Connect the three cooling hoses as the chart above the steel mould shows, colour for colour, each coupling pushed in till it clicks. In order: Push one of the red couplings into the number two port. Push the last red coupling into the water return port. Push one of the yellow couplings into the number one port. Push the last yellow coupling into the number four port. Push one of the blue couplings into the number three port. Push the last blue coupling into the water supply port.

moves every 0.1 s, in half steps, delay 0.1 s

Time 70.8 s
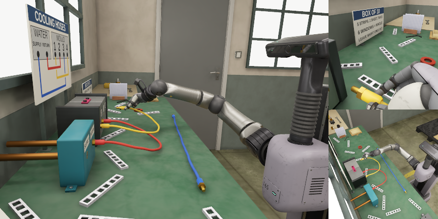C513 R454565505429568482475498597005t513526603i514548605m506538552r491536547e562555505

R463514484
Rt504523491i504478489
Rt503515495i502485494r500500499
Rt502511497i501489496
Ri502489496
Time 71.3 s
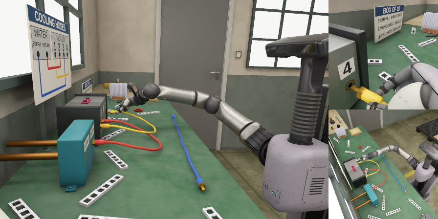C513 R448568502431568477467499594005t514526604i513548605m506538552r491536547e559555503

hold
hold
hold
R502498501
hold
hold
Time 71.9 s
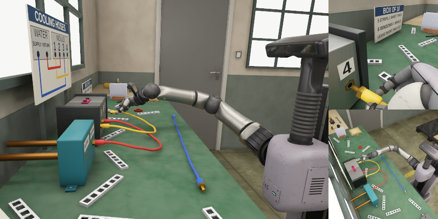C513 R448568502431568477467499594006t514525604i513549605m506538552r491536546e559555503

R503498499
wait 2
R501498498501500498500
R497498497500502496500
R491498497
R487498495
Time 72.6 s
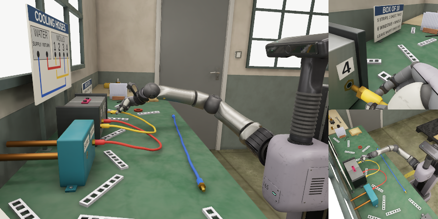C513 R448568503432569477467499595006t514525604i513549605m506538552r491536546e559555503

R483498494
R484498496
R489498496
hold
hold
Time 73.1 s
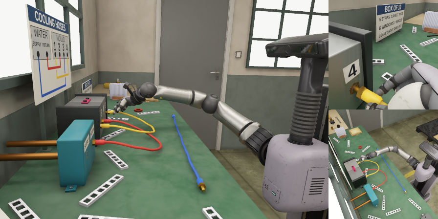C513 R445568502432570477468500595006t514525604i513549605m506538552r491536546e556554500

Rt503514496i502488495
Rt503512497i502489496
Rt502515495i502486494
R499498497t503523491i504479490m500500501r500500501
R498498499t504527488i505475487
R496498499t503523490i504478489
Rt504526489i505475487
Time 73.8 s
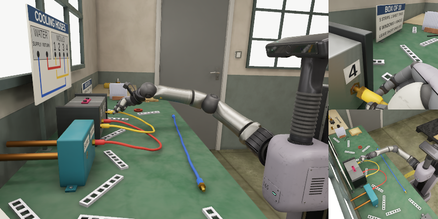C513 R445568502432570477468500595005t514526604i513548605m506538553r491536547e556554500

R495498496t504528487i506472484
R493498495t505531484i507469481
R489498494
R486498493
R482500491i507470481
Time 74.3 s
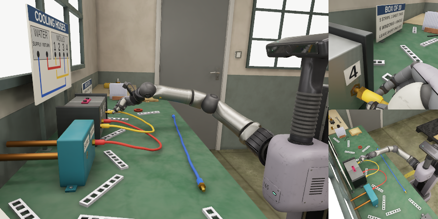C513 R444568502432570477468500595004t514527603i513548605m506538553r491536547e554554499

R482500491
R480500490
R476500489
R477500487
R479502488t505531484i507470481
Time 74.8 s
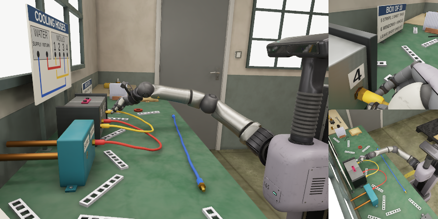C513 R442568502432570478468500595004t512526603i513548604m506538553r491536547e552553496

hold
hold
hold
hold
R496500492
R501498496
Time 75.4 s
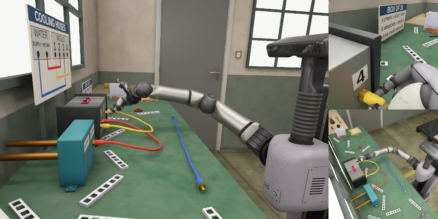C513 R441568502432570478469500595005t511525603i514547604m506538553r491536547e552553496

R505498498500500500500
R509496499
hold
hold
hold
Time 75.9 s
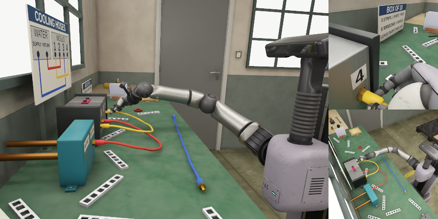C513 R441568502432570478469500595005t512525604i514547604m506538553r491536547e553553497

hold
Re504494500
Re507480492
Re509466486
Re510458480
Re509456476
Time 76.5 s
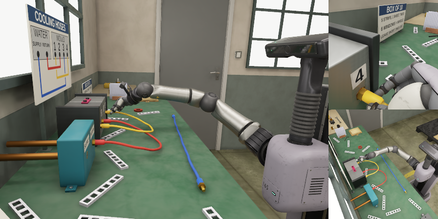C513 R441568502432570478469500595005t513525604i514547604m506538553r491536547e553551496

Re509454471
Re506456466
Rt503532485e505456463
Re502460460
Re501462458
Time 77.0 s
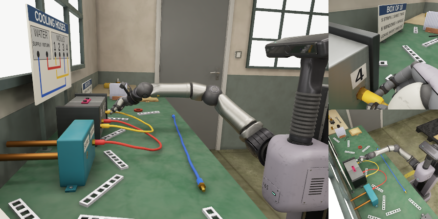C513 R441568502432570478469500595005t513525604i514547604m506538553r491536547e555542490

Re500464455
R504496500e498468454
Re496472454
Rt502528487i506474485e493478455
Rt500513496i502488495
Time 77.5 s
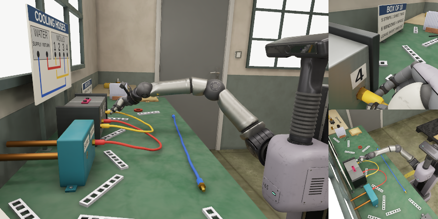C513 R441568502432570477469500595005t513525604i514547604m506538553r491536547e554534479

R503496499t500499500i500501500
R503494499t500498500i500502500
R503492499t501497500i500502500
R510480502499504502500t501497500i500503500
R522466504499510502500t500491500i499511500m500498503r500499503e516478485
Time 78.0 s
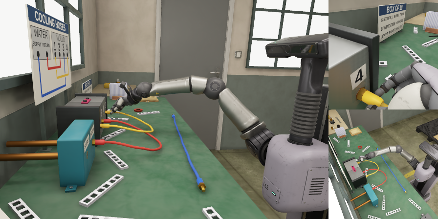C513 R442568502432570478469500595010t513522604i513550605m506538553r491536547e554533477

R543452512499520504500i499512500m500500504r500498505
R561448519500530504500t500495500m500499506r500498506
R578452531500540506500i500505500m499500505
R588464539499546508500i500502501m499499504r500500503
R592476545499550508500m500500503e543456437
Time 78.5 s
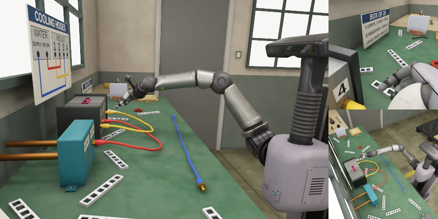C513 R452559506427567490486500599023t513514604i513563605m505537560r491534554e562524469

R594486546502550507500m500500502e534466432
R594494546502552507500e525474432
R594500546502552505500e517482432
R595504548502552505500e511488436
R598508547503552503500e506492443
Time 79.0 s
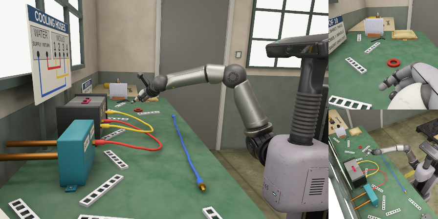C513 R469557516424564514518500598023t513514604i512564606m505537562r491534555e567519458

R600514548501550503500e504496450
R600518546502550501500r500500501
R602522546502552501500
R604526547501552498500
R602532546501552498500
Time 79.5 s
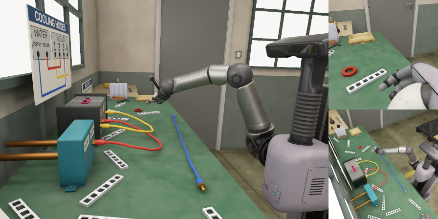C513 R489560527433562541552499586023t513514604i513564606m505537562r491534556e568518448

R598538545499552497500
R587544541499550497500e470516495
R575548539499548497500
R555550531499540497500
R534548523499532497500
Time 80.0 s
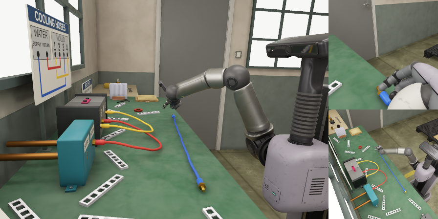C513 R510569538455563563581499559023t513514604i513564606m505537562r491534556e562521447

R516534514499522497500
R508518507
R504506501
hold
hold
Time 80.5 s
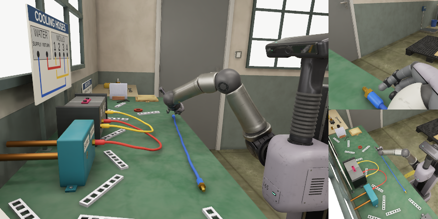C513 R514575541464564567587498549023t513514604i513564606m505537562r491534556e558523449

hold
hold
hold
R499498497
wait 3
R512512513496500499500t500502501i500496500
R523528525492502497500t500504501i500494500
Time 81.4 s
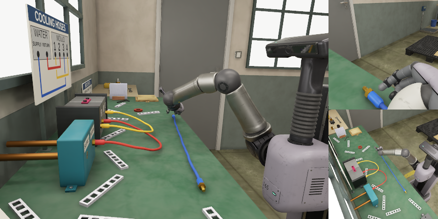C513 R514575541464564567587498549023t513515604i513563606m505537562r491534556e558523449

R522540527t500505500i500493499
R515540518t500505500i500493500
R506528507t499505500i500494500
Rt499504500i500495500
Rt500505500i501494500
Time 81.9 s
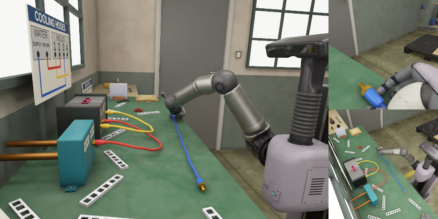C513 R516582545465567566588499548011t513521605i513553606m505537562r491534556e557524453

Rt499505500i500494500
Rt499506500i501494500
R500502500t499507498i501493498r500500499
Rt500518493i503483492m500500498r500500498
Rt502528488i505474486m500500497r500500497
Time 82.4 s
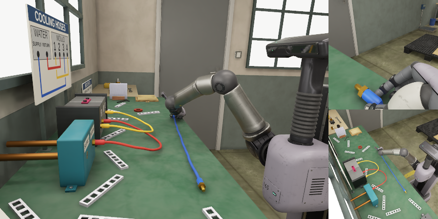C513 R516582545465567566588499548006t514524605i513549606m505537562r491534555e556524453

Rt502529487i506474485
Ri506473485m500500497r500500498
Rr500500498
R503498499m500500497r500500498
R509486499500498500500
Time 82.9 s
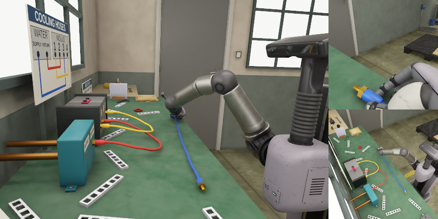C513 R516582545465567566588499548004t514526604i513548605m505537558r491534552e556524453

R518468498500494500500m500500497r500501498
R522438491502484501500t501525490i505476488r500501498e548468479
R520418482502474501500t500517495i503483493m500500498r500501498e569460470
R504412467502464501500t500512496i502487495m500500498r500501498
R481418453502458501500r500501498
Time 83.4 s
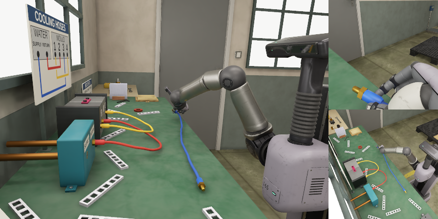C513 R519571542457566561581499559005t512525604i513549605m505537554r491535548e566518449

R456434439502454501500t502513496m500501498
R438448430502452501500
R425460425500450500500
R420470423500450500500e530490494
R414478421500450500500e522494499
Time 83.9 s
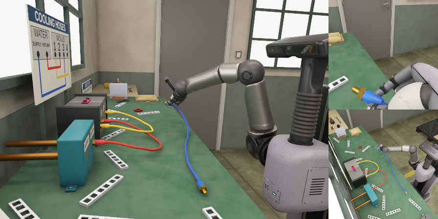C513 R508561530440566546560498580006t512525604i513549605m505538552r491536547e576514446

R412484420500452500500e513496505
R410490420498452499500e506498513
R410494422498450499500t503513496e500498517
R410500422498450499500t504515495i503485494
R408504421501450498500
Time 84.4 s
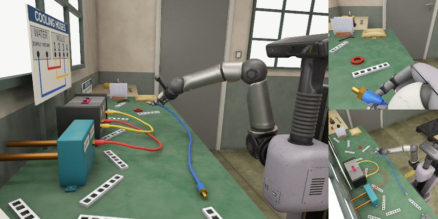C513 R489559513429567522529499596006t513525604i513549605m505538552r491536547e579514447

R407510423501450498500t503515496
R405514422501450498500
R403518423500450500500t503517494i502482492
R402522425500452500500t503520493i502479491
R404524432500454500500t503523491i504477489e447526544
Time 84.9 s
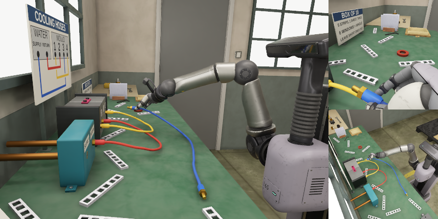C513 R469562497426568497494498600005t514526604i513549605m505538552r491536547e574515453

R408526443500458500500t503525490i505475487e445532546
R420524457500464500500t503528488i505473485e449532545
R436520472500474500500i506473485e458530540
R461512484500484500500e471520526
Rt503521492i504479490e486510514
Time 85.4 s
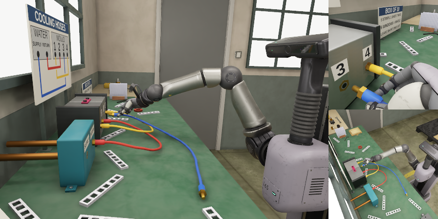C513 R452568486431568477467498595005t514526604i513548605m505538552r491536547e563522463

Rt502513496i502487495
hold
R501498498t501513496
hold
R498498499500498500500
R496500500501498498500
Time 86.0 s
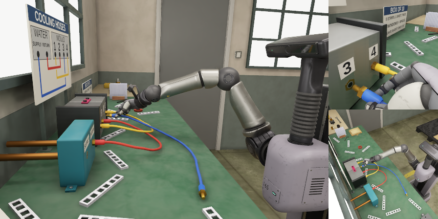C513 R451568486431568476466498594005t515525604i513549605m505538552r491536547e562522464

R491500501501498496500
R487500500
R484500496
R483498494
R487498495
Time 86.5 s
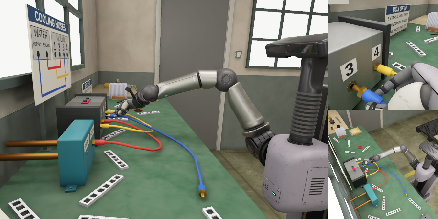C513 R449568486432569476465498594005t515525604i513549605m505538552r491536547e560524466

R492498497
hold
Rt502514496i503485494
R499498497t502517494i503482492
Rt502520493i504480491
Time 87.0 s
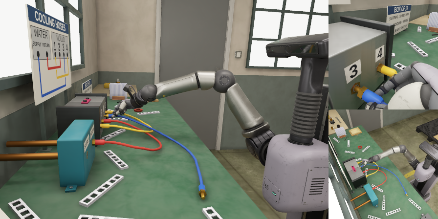C513 R447568486432569476465498594005t514525604i513549605m505538552r491536547e559525466

Rt502523491i501476488
R494498493500498500500t503530486i501471482m500500501
R488498493t504528487i505473484
R481500493t504531486i506471483
R476500491t505534483i507469481
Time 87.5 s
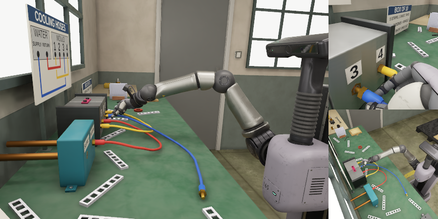C513 R446568486432570476465499594005t514525604i513548605m505538553r491536547e558526467

R474500490
R474498488
R475500487
hold
hold
